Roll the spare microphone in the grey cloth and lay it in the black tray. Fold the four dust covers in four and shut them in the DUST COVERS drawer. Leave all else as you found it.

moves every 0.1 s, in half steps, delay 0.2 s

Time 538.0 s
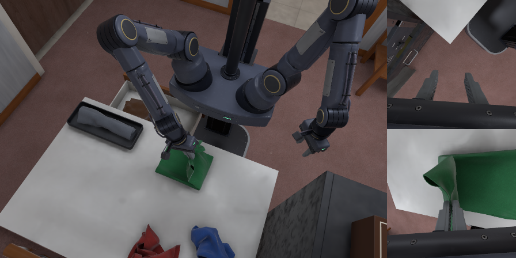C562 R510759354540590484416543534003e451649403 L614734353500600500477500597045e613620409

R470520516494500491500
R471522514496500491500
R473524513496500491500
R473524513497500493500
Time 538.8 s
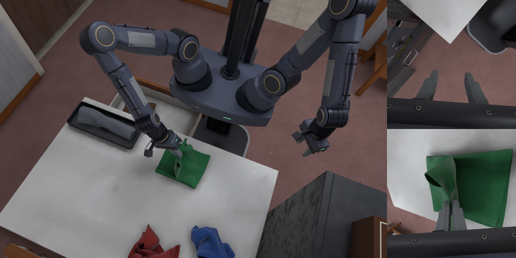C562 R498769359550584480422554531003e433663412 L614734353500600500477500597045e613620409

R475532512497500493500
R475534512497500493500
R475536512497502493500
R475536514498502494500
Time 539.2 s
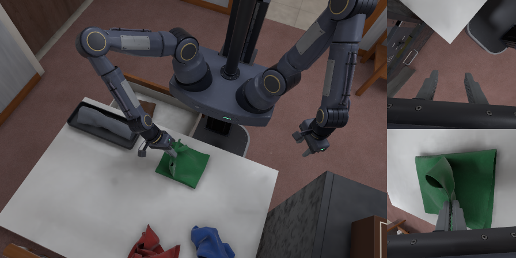C562 R493776361555581478425559530003e426673417 L614734353500600500477500597045e613620409

R485522510499500496500
hold
hold
hold
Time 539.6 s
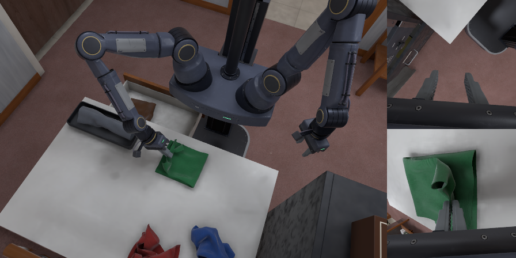C562 R489781363557579477427562530003e422680421 L614734353500600500477501597045e613620409

hold
R499504503
R497510503500500500519
hold
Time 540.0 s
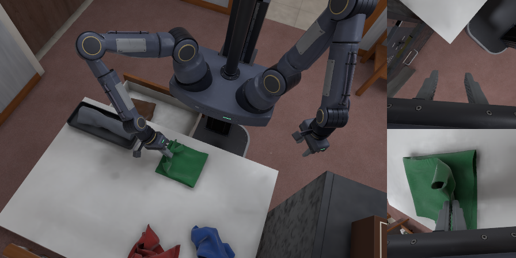C562 R489781363557579477427561530003e422680421 L614734353500600500477501597045e613620409

R498502501
hold
hold
hold
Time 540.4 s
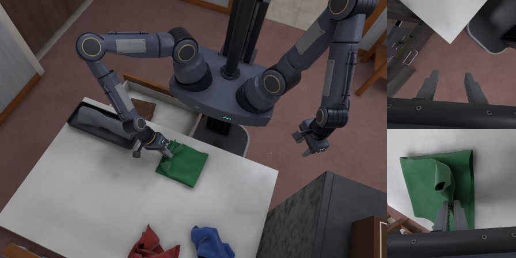C562 R489783363557579477427561530021e422681421 L614734353500600500477501597045e613620409

hold
R497500503
R493500505
R486498508
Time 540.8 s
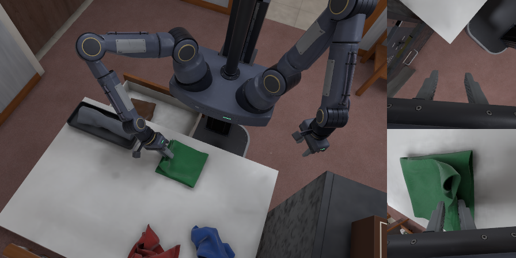C562 R489783363557579477427561530022e422681421 L614734353500600500477501597045e613620409

R480498510e491508525
R478498511
R478500511
R480498508
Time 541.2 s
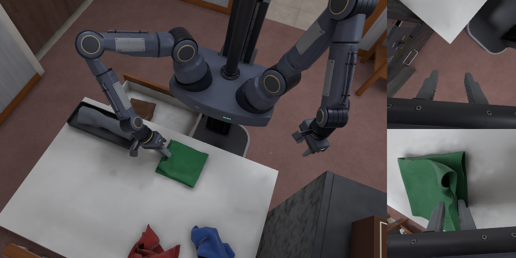C562 R485783365557579477427561530022e420682426 L614734353500600500477501597045e613620409

R480498510
R478496511
R477494511
R482492509
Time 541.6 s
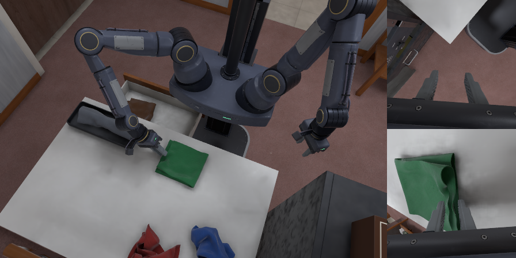C562 R480782367557579477427561530022e419683430 L614734353500600500477501597045e613620409

R488490507501500502503
R490482506502500510500
R491472504505500517505
R495458504509500522500
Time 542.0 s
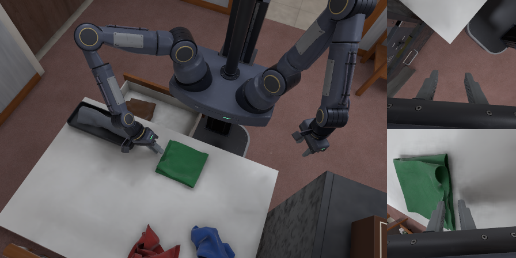C562 R477780368555580478425559530022e419679432 L614734353500600500477501597045e613620409

R495452504511500522500
R497464503505500513500
R499484503502500506500
hold
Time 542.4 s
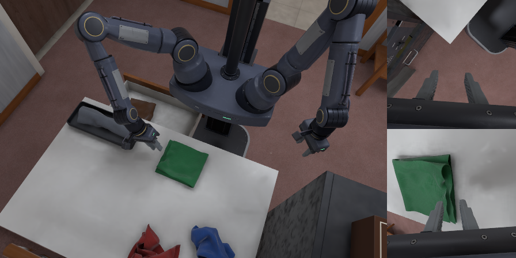C562 R476772368544588482418547533027e427663427 L614734353500600500477501597045e613620409

hold
hold
hold
R514506499504500511509
R528514493510500524519
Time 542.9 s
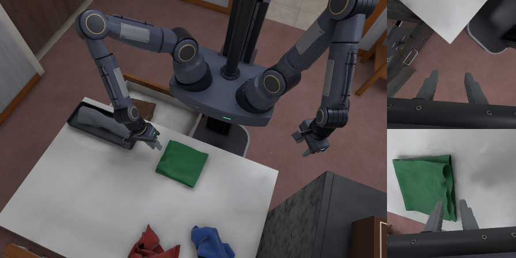C562 R476772369543588483418547533027e427663427 L614734353500600500477501597045e613620409

R532514489512498530500
R529514493512498530518
R520516496512500530500
R516518498512500530500
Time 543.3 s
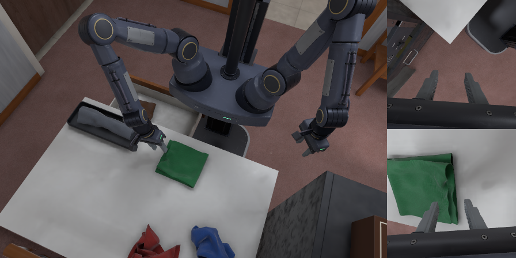C562 R480775367529595489412531535053e442654409 L614734353500600500477501597045e613620409

R512518497510500524500
R511518496504500516500
R507520497503500512500e538506461
R504520500504500509500e534508465
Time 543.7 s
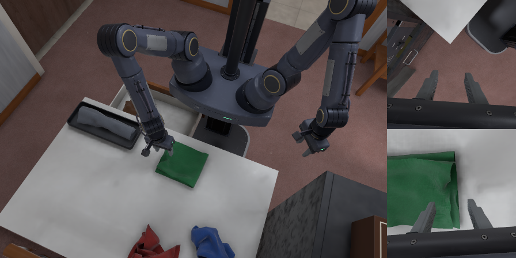C562 R484779366511599496408512537055e458650396 L614734353500600500477501597045e613620409

R503514501e524506478
R501504502501500504500e512502491
R501498502
hold
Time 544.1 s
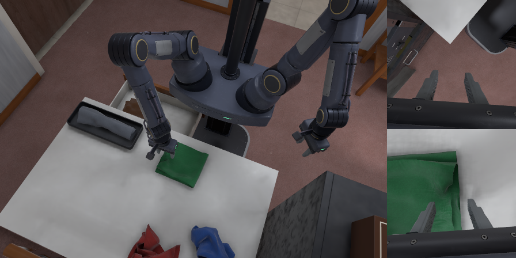C562 R485782366506600498407507537055e463651391 L614734353500600500477500597045e613620409

hold
R501506502
R501512502
R499516503
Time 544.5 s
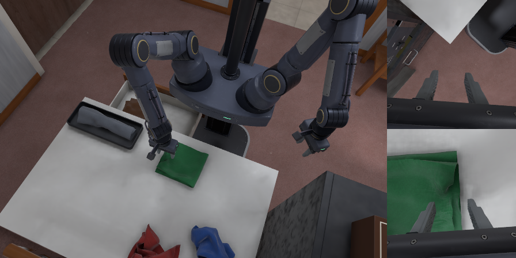C562 R485782366505600498407506537055e463651390 L614734353500600500477500597045e613620409

R498516501
R501516502
R501514502
R501508502
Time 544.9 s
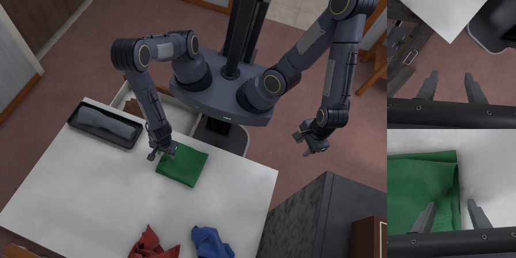C562 R484786366505600498407506537055e464654388 L614734353500600500477500597045e613620409

hold
R498504501499500498500
hold
hold
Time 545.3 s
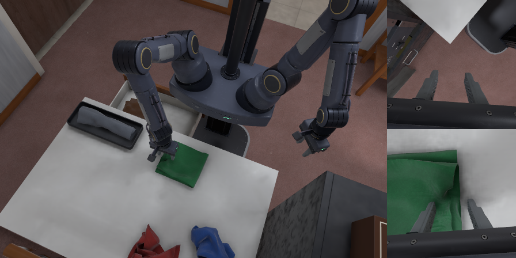C562 R485787366505600498407506537055e465654387 L614734353500600500477500597045e613620409

R503504501500500500495
R504504500500500500490
hold
R506504500499500498484
